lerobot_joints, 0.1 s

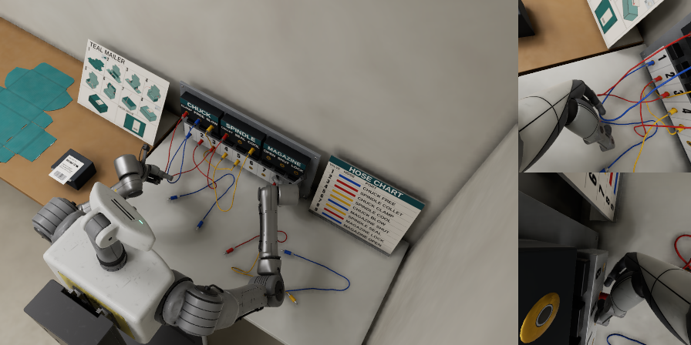R joints 34 19 -24 87 35 -78 150, 755 -119 76, 52 75 -41, -3 -47 -88, 16, tips 16 28 122, 17 73 124, 7 47 75, -11 44 66. L joints 4 28 -19 138 22 -98 140, 515 220 130, 47 -69 -55, -18 -68 70, 12, tips 16 -31 122, 18 -71 123, 7 -47 80, -11 -44 71. Torso joints 774. Base. Camera -201 -482 1715, 49 23 -84, 53 -84 8
{"right_j1.pos": 34.1, "right_j2.pos": 18.8, "right_j3.pos": -24.4, "right_j4.pos": 87.0, "right_j5.pos": 34.8, "right_j6.pos": -77.7, "right_j7.pos": 149.7, "right_grip.pos": 15, "right_thumb_x.pos": 16.0, "right_thumb_y.pos": 28.1, "right_thumb_z.pos": 122.2, "right_index_x.pos": 17.5, "right_index_y.pos": 73.1, "right_index_z.pos": 123.6, "right_middle_x.pos": 7.1, "right_middle_y.pos": 47.0, "right_middle_z.pos": 74.6, "right_ring_x.pos": -10.8, "right_ring_y.pos": 44.2, "right_ring_z.pos": 66.1, "left_j1.pos": 4.0, "left_j2.pos": 28.3, "left_j3.pos": -18.9, "left_j4.pos": 138.2, "left_j5.pos": 21.7, "left_j6.pos": -98.5, "left_j7.pos": 139.7, "left_grip.pos": 11, "left_thumb_x.pos": 16.4, "left_thumb_y.pos": -30.9, "left_thumb_z.pos": 122.1, "left_index_x.pos": 18.2, "left_index_y.pos": -70.6, "left_index_z.pos": 123.3, "left_middle_x.pos": 7.0, "left_middle_y.pos": -47.2, "left_middle_z.pos": 79.8, "left_ring_x.pos": -10.6, "left_ring_y.pos": -43.5, "left_ring_z.pos": 71.1, "t1.pos": 774.3, "forward.pos": 0.0, "left.pos": 0.0, "turn_left.pos": 0.0}

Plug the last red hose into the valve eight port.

{"right_j1.pos": 30.9, "right_j2.pos": 21.7, "right_j3.pos": -23.1, "right_j4.pos": 94.3, "right_j5.pos": 36.1, "right_j6.pos": -81.0, "right_j7.pos": 150.6, "right_grip.pos": 16, "right_thumb_x.pos": 16.0, "right_thumb_y.pos": 27.1, "right_thumb_z.pos": 122.2, "right_index_x.pos": 17.5, "right_index_y.pos": 71.1, "right_index_z.pos": 123.6, "right_middle_x.pos": 7.1, "right_middle_y.pos": 47.0, "right_middle_z.pos": 79.6, "right_ring_x.pos": -10.8, "right_ring_y.pos": 43.2, "right_ring_z.pos": 71.1, "left_j1.pos": 4.0, "left_j2.pos": 28.3, "left_j3.pos": -18.9, "left_j4.pos": 138.5, "left_j5.pos": 21.7, "left_j6.pos": -98.7, "left_j7.pos": 139.8, "left_grip.pos": 11, "left_thumb_x.pos": 16.1, "left_thumb_y.pos": -30.6, "left_thumb_z.pos": 122.0, "left_index_x.pos": 17.5, "left_index_y.pos": -70.7, "left_index_z.pos": 123.7, "left_middle_x.pos": 7.0, "left_middle_y.pos": -47.3, "left_middle_z.pos": 80.0, "left_ring_x.pos": -10.7, "left_ring_y.pos": -43.9, "left_ring_z.pos": 71.4, "t1.pos": 773.4, "forward.pos": 0.1, "left.pos": 0.1, "turn_left.pos": 0.0}
